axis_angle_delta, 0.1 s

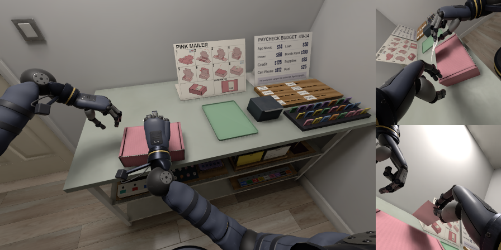R 543 24 961, 91 -5 -40, 40 0 91, 0, tips 14 41 123, 21 52 125, 5 50 125, -10 43 56, -22 42 51. L 588 190 930, 1 -7 -100, -12 99 -7, 31, tips 15 -24 124, 24 -70 125, 6 -70 125, -10 -40 66, -21 -39 59. Base. Head -12 45. Camera 130 -15 1330, 70 -14 -70, -20 -98 0

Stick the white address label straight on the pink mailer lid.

right position: -1.4 0.0 -0.7; rotation: -0.66 0.14 0.74 2.2; thumb: 0.3 2.8 -1.4; index: -0.1 -1.6 -0.8; middle: 0.0 -1.4 -0.8; ring: 0.0 -0.1 0.0; little: 0.0 0.0 0.0
left position: 0.0 -0.1 0.0; thumb: 0.0 0.0 0.0; ring: 0.0 0.0 0.0; little: 0.0 0.0 0.0
base: 0.0 0.0 0.0
